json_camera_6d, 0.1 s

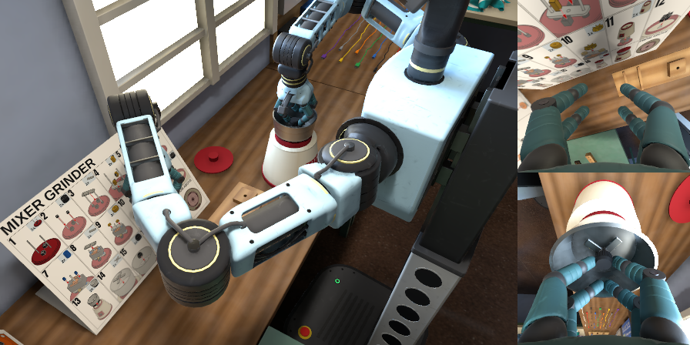R 101 -153 1027, 13 49 86, -92 -28 29, 18, tips 18 -17 131, 19 17 131, -19 7 127, -19 -7 127. L -215 53 820, 1 71 70, 76 -46 46, 43, tips 19 30 131, 19 -30 131, -19 -29 131, -19 30 131. Base. Camera 815, 0 -71 -70
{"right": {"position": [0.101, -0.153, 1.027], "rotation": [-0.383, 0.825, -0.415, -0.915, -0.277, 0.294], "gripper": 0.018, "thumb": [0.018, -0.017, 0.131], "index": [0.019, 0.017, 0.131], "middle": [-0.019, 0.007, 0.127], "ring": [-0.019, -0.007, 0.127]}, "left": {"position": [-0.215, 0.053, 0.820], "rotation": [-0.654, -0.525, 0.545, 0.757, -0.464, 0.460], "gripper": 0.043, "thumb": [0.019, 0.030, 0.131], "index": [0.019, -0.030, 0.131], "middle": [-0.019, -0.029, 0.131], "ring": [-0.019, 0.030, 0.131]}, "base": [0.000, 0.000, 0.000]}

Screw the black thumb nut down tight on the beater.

{"right": {"position": [0.107, -0.149, 1.022], "rotation": [-0.800, 0.576, -0.168, -0.548, -0.587, 0.596], "gripper": 0.003, "thumb": [0.018, -0.008, 0.127], "index": [0.019, 0.004, 0.127], "middle": [-0.019, 0.005, 0.127], "ring": [-0.019, -0.005, 0.127]}, "left": {"position": [-0.215, 0.053, 0.820], "rotation": [-0.654, -0.525, 0.545, 0.757, -0.464, 0.460], "gripper": 0.043, "thumb": [0.019, 0.030, 0.131], "index": [0.019, -0.030, 0.131], "middle": [-0.019, -0.029, 0.131], "ring": [-0.019, 0.030, 0.131]}, "base": [0.000, 0.000, 0.000]}
